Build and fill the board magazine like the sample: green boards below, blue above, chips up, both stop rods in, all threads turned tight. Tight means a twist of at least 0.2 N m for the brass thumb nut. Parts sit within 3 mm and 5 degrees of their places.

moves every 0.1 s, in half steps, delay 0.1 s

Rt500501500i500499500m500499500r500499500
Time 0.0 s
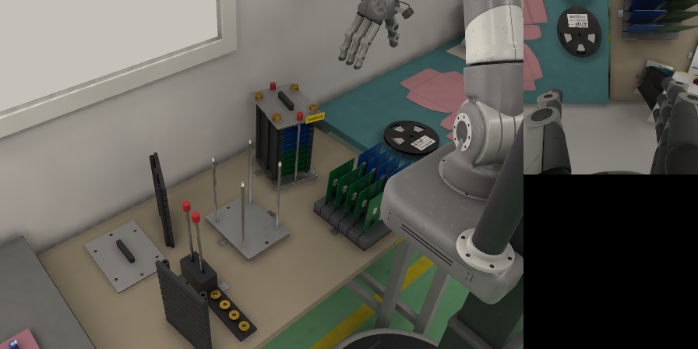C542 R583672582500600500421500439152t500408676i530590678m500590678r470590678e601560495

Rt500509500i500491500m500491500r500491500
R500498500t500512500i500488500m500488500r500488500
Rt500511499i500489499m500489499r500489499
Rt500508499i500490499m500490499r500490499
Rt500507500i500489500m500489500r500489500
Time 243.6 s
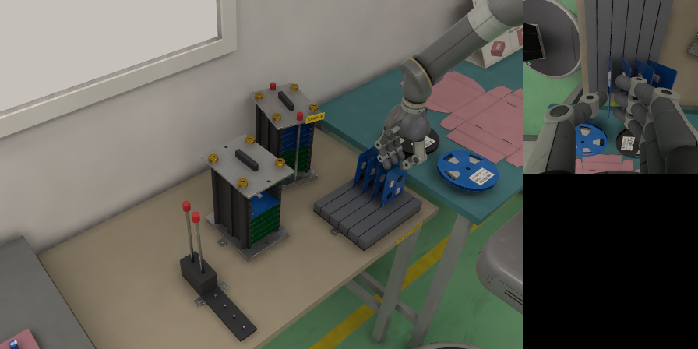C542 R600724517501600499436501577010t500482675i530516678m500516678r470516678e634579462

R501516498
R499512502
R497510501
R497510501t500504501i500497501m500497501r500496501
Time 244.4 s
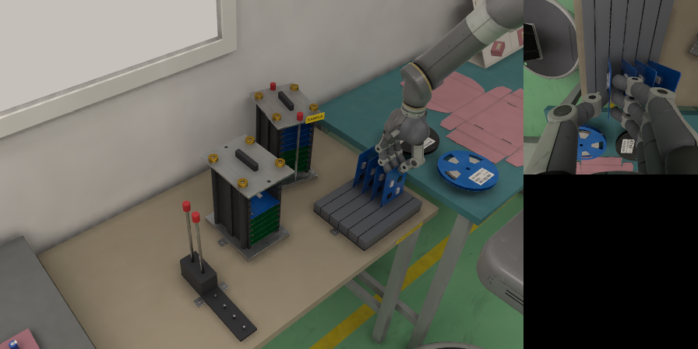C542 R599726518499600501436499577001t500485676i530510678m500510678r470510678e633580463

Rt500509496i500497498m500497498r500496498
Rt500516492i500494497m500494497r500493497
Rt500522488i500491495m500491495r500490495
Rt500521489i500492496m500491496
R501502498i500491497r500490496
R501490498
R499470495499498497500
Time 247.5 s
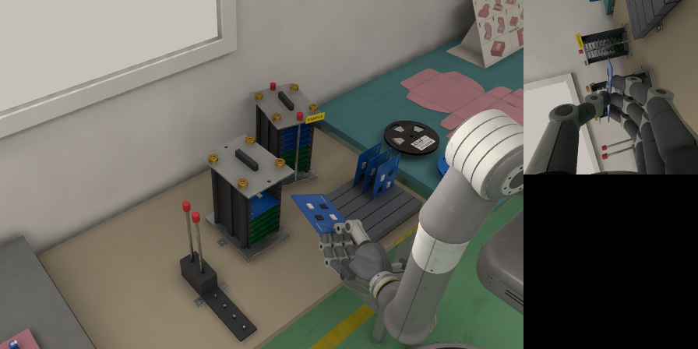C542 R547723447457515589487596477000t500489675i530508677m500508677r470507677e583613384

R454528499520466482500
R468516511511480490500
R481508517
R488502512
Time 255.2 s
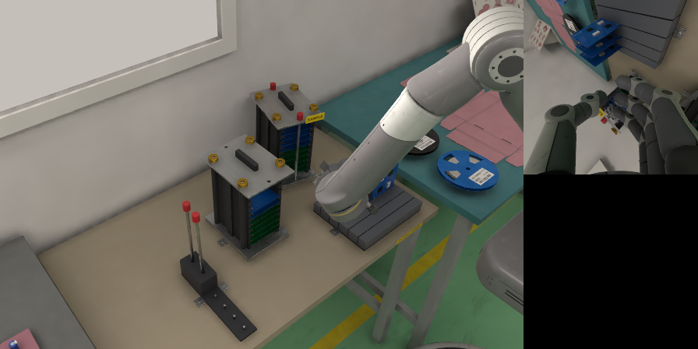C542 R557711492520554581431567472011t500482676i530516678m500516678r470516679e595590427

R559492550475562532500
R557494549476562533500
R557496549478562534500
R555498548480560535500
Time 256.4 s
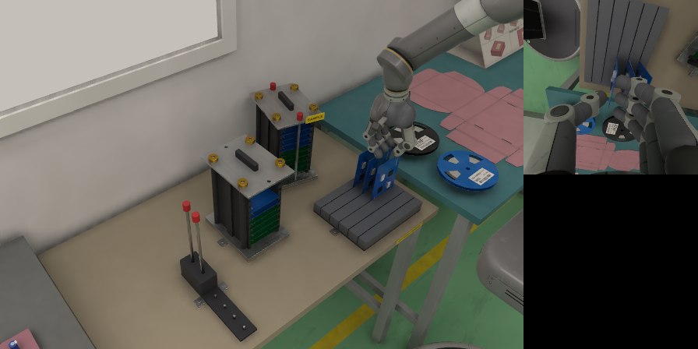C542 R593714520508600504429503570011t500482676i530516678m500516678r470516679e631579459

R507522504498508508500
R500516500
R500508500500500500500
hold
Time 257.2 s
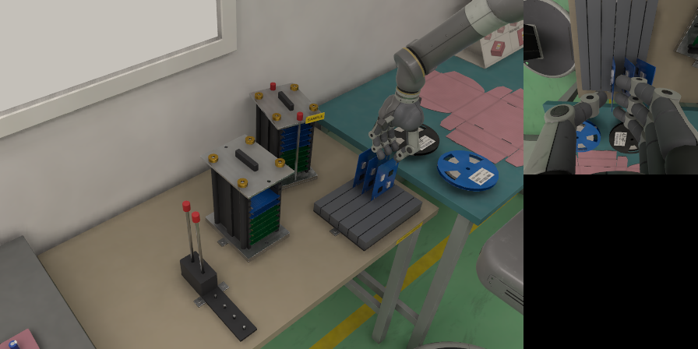C542 R595719522500600500436500577011t500482676i530516678m500516678r470516679e634580463

R494530506
R499524502
R501518498
R500516500
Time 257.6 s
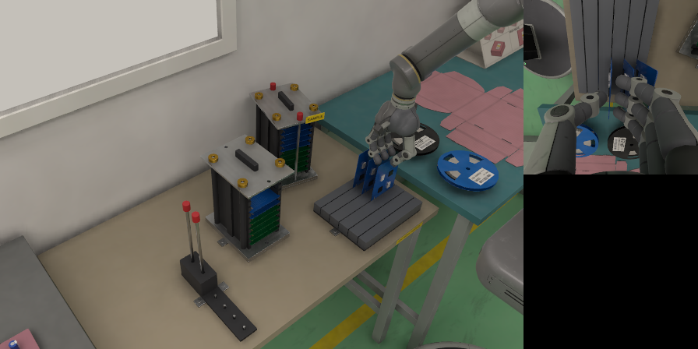C542 R594724523500600500436500577011t500482676i530516678m500516678r470516679e631583467

R500512500
Rm500500501r500501500
R500508500t500506500i500497501m500497501r500495500
hold
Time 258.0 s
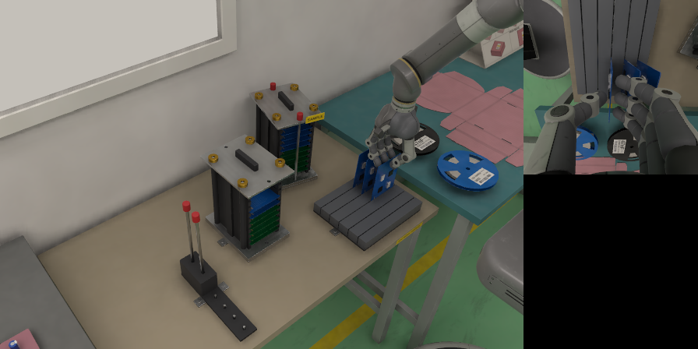C542 R594726523499600501436499577011t500482676i530516677m500516678r470515678e631583467

Rt500506500i500496501m500495500r500495500
Rt500506500i500495500m500495500r500494500
Ri500495500m500495500
Rt500504498i500498499m500499499r500498499
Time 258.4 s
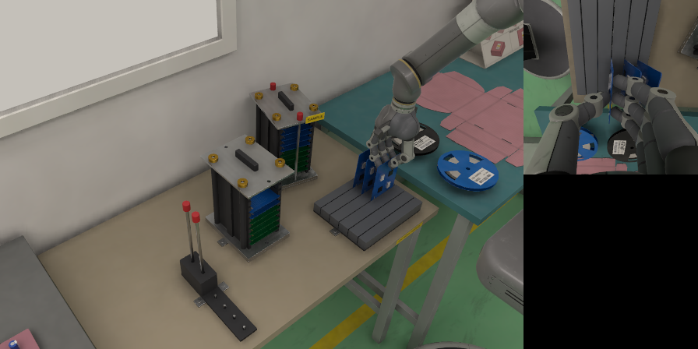C542 R594727523499600500436499577000t500488676i530511678m500511678r470510679e631584468

Rt500512493i500495497m500495497r500494496
Rt500520489i500491495m500491495r500490494
R500502500t500522488i500489495m500490495r500488494
Rm500490496r500488495
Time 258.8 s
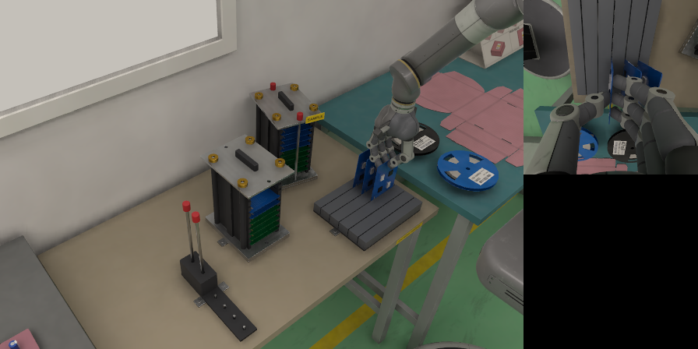C542 R594727523500600500436500577000t500490675i530509677m500509677r470509678e631584468

R500498500
R500488500
R500474500
R498456492502496497500
R494448475505488491500
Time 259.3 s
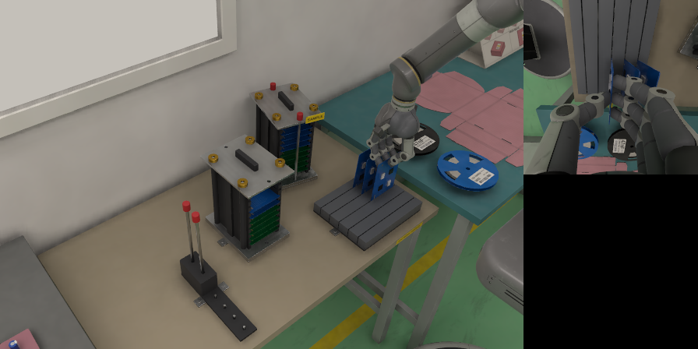C542 R594724523500600500436500577000t500490675i530509677m500509677r470509678e631583467

R486454445510472478500
R478464418515458467500
R473472403518452462500
R473478399519450460500
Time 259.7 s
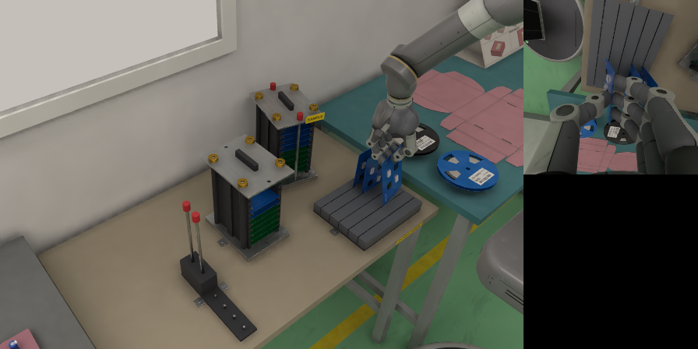C542 R592714512513599509422505562000t500490675i530509677m500509677r470509678e630577453

R472482401521446459500
R469484403523444460500
R466488404523442460500
R465494410524442463500
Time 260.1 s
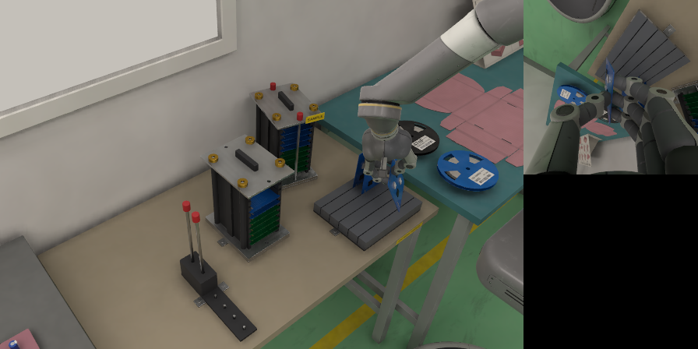C542 R586709491532588534407523529000t500490675i530509677m500509677r470509678e623575438

R463498416526442464500
R461500420525440466500e443524455
R458504425525440466500
R459508432526442467500
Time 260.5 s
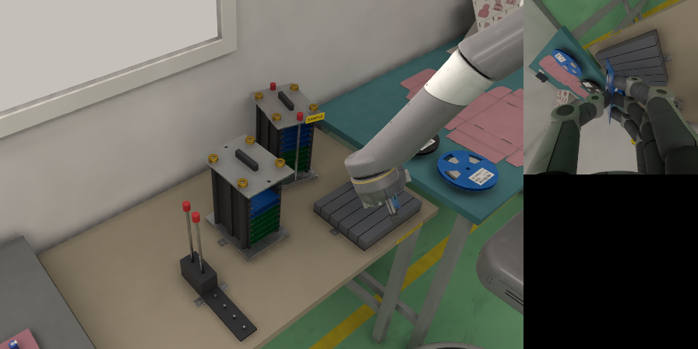C542 R577708473531570564411546493000t500490675i530509677m500509677r470509678e612578427

R456512437530442469500
R454516443529440471500
R453520449531440472500
R451520453532442470500
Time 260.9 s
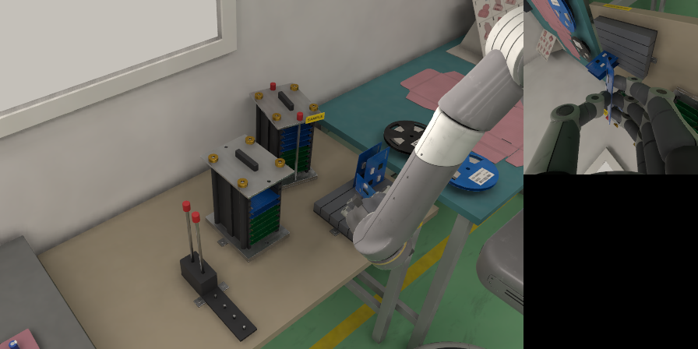C542 R567710459511548587435569470000t500490675i530509677m500509677r470509678e599587413

R448524458533442471500
R447528464535442472500
R444532472535444472500
R441534477538444471500
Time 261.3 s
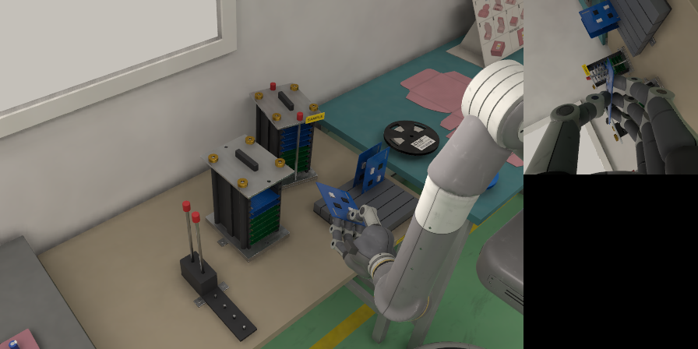C542 R555715450478526594468589468000t500490675i530509677m500509677r470509678e589600396

R442534480537444473500
R445532484534448474500
R454524496525460480500
R466518510516476488500t500520490
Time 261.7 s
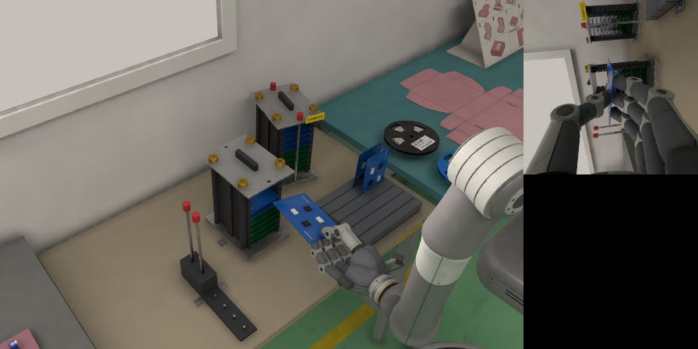C542 R541722445444510582498599487000t500490675i530509677m500509677r470509678e584617379

R478510517508490493500
R486504515
R494500510
hold
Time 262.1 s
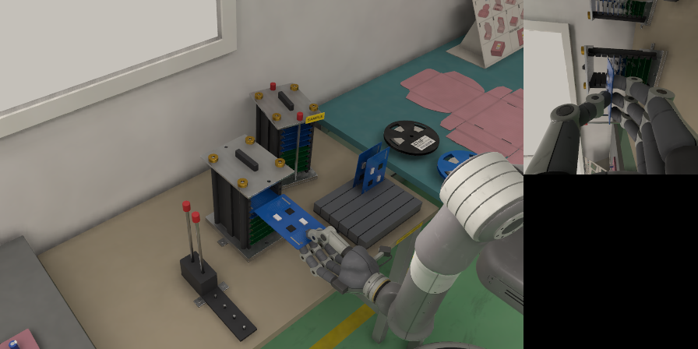C542 R535724447436507576505600495000t500490675i530509677m500509677r470509678e582622376

hold
hold
R499498506
R497496512498500499500
R496498511
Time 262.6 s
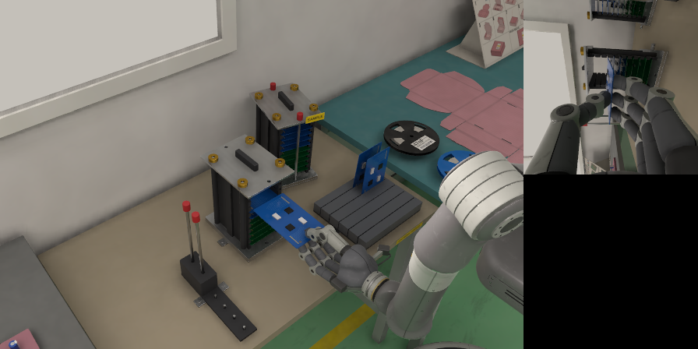C542 R534724447436507576505600495000t500490675i530509677m500509677r470509678e582622377

R494498510
R493500508
R493500508
R494500510
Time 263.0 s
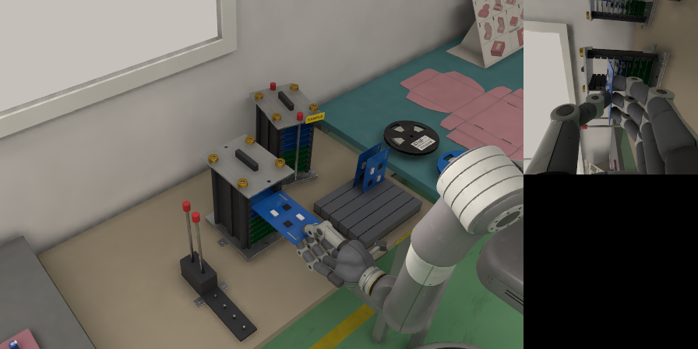C542 R533724450436508576505600494000t500490675i530509677m500509677r470509678e581621379

R493498508
R495500504
R499500502
hold
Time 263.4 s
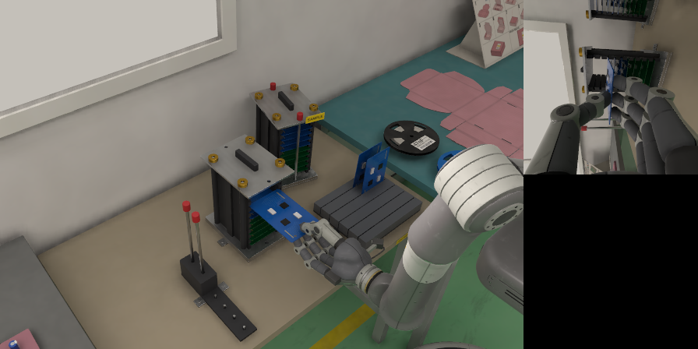C542 R531724451436508576505600494000t500490675i530509677m500509677r470509678e580622380

hold
R495498509
R484498519
R474500533
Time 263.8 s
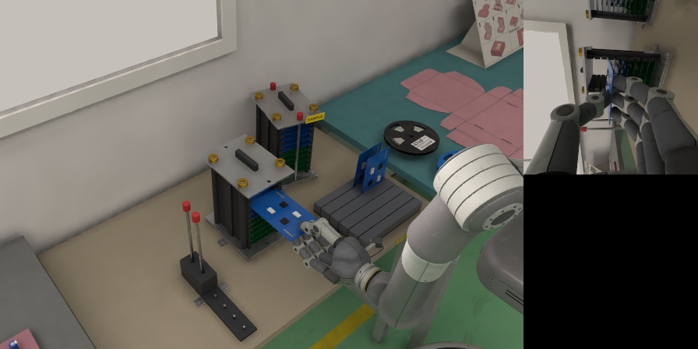C542 R531724453436508576505600494000t500490675i530509677m500509677r470509678e580622380

R466500543
R457500549
R455500553e481506540
R461500547e483508537
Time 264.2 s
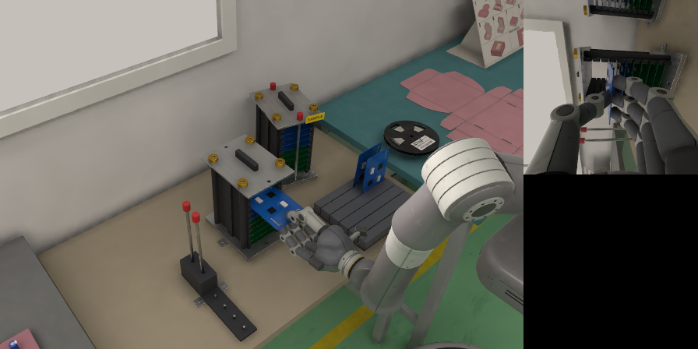C542 R522724462436508576505600494000t500490675i530509677m500509677r470509678e577623385

R471500538e488504528
R481500524
R489498515t500515493i500492497m500492497r500491496
R494498506t500505498i500497499m500497499r500497499
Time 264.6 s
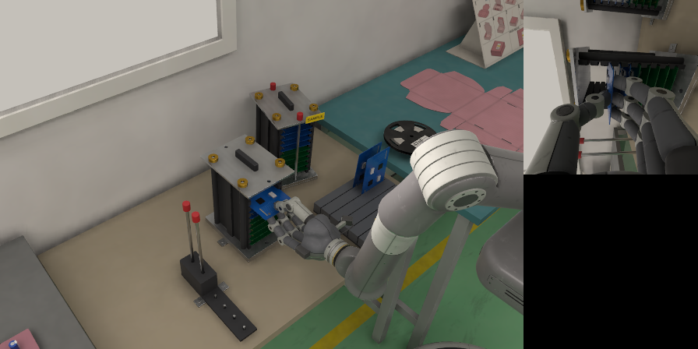C542 R516724470436508576505600494000t500490675i530509677m500509677r470509678e574624392

Rt500499500i500501500m500501500r500501500
Rt500498500i500502500m500502500r500502500
Rt500497500i500503500m500503500r500503500
Rt500496500i500504500m500504500r500504500
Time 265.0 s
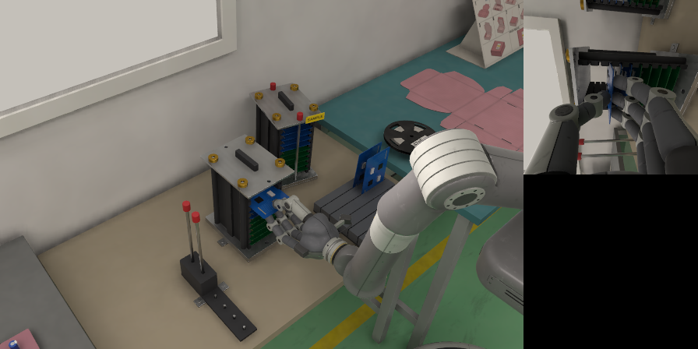C542 R516724470436508576505600494000t500488676i530511678m500511678r470511678e574624392

Rt500488500i500511500m500512500r500512500
Rm500510500
hold
Rr500503500
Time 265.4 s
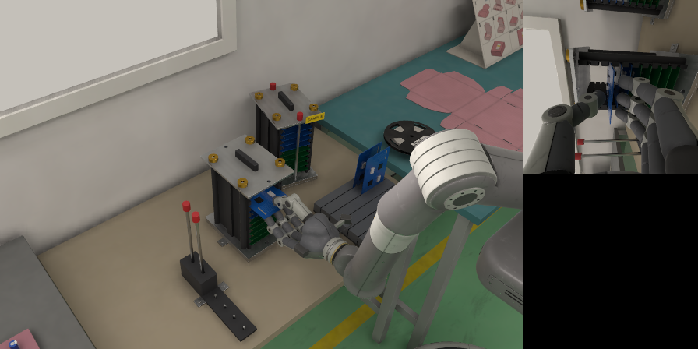C542 R516724470436508576505600494020t500478676i530521678m500521677r470521678e574624392

Rt500498500
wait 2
R511500490
R518502481
R522504474503500502500
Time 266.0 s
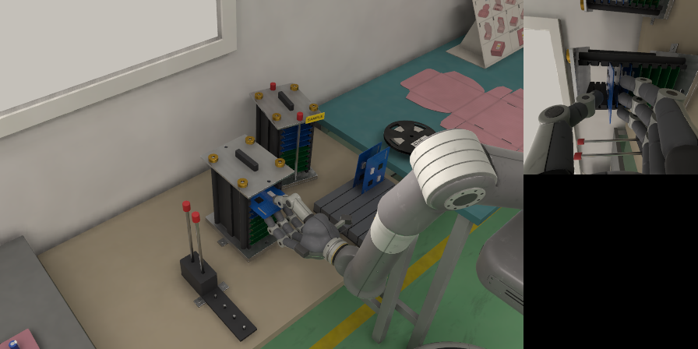C542 R517724469436508576506600494024t500475676i530523678m500523678r470523678e574624392

R519512476506500506500
R509528484510498511500
R499536497515498514500
R489528510512500512500
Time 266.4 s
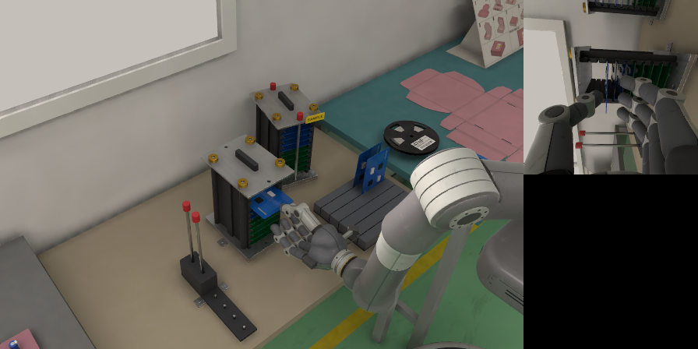C542 R520727465435502576501600499024t500475676i530523678m500523678r470523678e574631386

R484512519
R478502529
R474502533
R472502532
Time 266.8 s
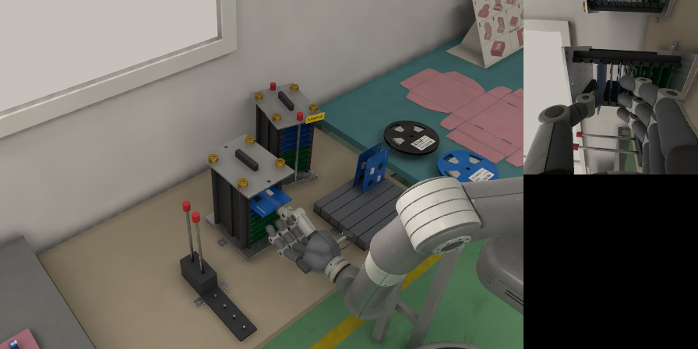C542 R517731468435494576496600504024t500475676i530523678m500523678r470523678e571641385

R477498528
R484498519
R490500513
R493500508
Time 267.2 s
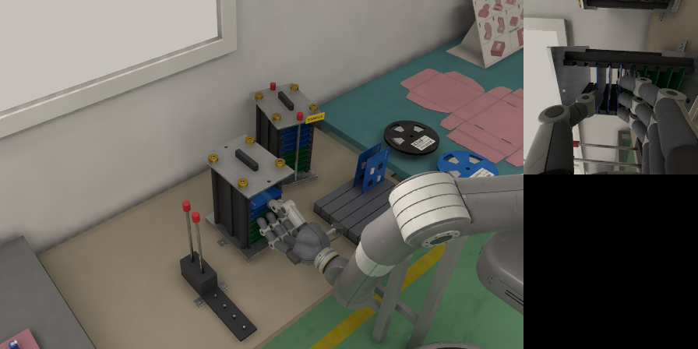C542 R512731474435495576496600504024t500475676i530523678m500523678r470523678e569642390

R497500505
hold
hold
hold
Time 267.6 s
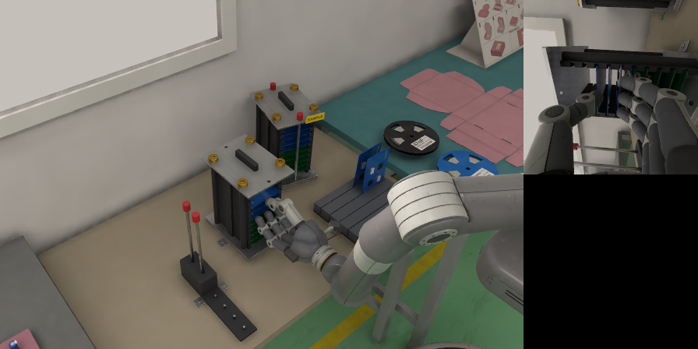C542 R511731476435495576496600504024t500475676i530523678m500523678r470523678e569642390

R509496489
R521494475e506486490
R540488468495506501500
R551482472487514506500t500504500i500496500m500497500r500496500
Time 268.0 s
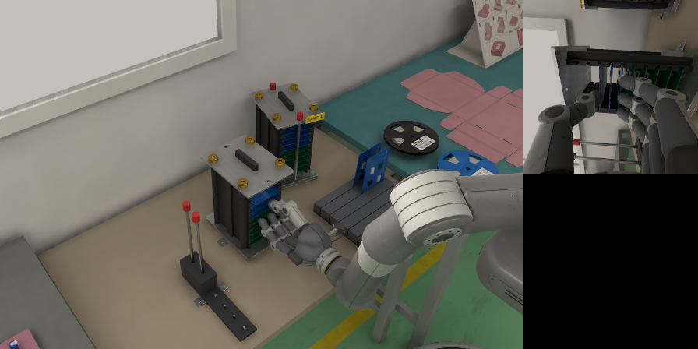C542 R514730472436495576496600503024t500475676i530523678m500523678r470523678e569641389

R558470497476528514500m500496500r500495500
R562458525463542520500t500504500i500496500r500495500
R564452542455550522500t500504500i500496500m500496500r500496500
R565452547454554524500t500502500i500499500m500500501r500499500
